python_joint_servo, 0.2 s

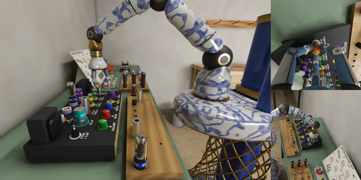R joints 4 42 -15 79 11 60 -156, 591 -129 106, -1 -1 -100, -71 70 0, 19, tips 0 -18 146, 15 8 147, -15 9 146. Torso joints 555. Base. Camera 435 577 318, -5 -95 -32, -100 5 1
arm.servo_j([0.072, 0.741, -0.258, 1.384, 0.192, 1.047, -2.727])
arm.gripper.move(0.019)
arm.move_thumb(0.000, -0.018, 0.146)
arm.move_index(0.015, 0.008, 0.147)
arm.move_middle(-0.015, 0.009, 0.146)
torso.move(0.555)
base.move(0.000, 0.000, 0.000)

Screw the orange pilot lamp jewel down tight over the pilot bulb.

arm.servo_j([0.074, 0.754, -0.253, 1.392, 0.194, 1.025, -2.727])
arm.gripper.move(0.004)
arm.move_thumb(0.000, -0.015, 0.145)
arm.move_index(0.011, 0.006, 0.145)
arm.move_middle(-0.012, 0.007, 0.145)
